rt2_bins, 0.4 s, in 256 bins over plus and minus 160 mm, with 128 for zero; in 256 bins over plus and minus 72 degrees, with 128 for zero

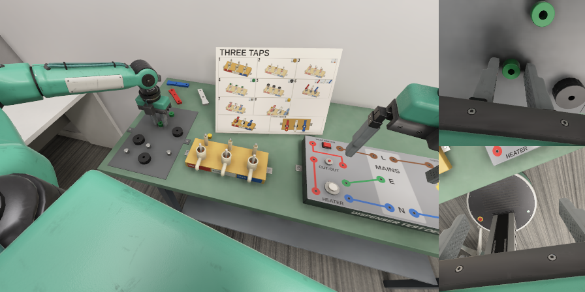R 395 -154 288, 0 0 -100, 0 -100 0, 110. L 500 475 17, -1 0 -100, 18 -98 0, 31. Base. Head 25 52. Camera 122 33 544, 55 26 -79, 43 -90 0

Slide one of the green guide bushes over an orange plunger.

0 128 128 128 128 128 128 0 128 128 128 128 128 128 229 128 128 128 128 128
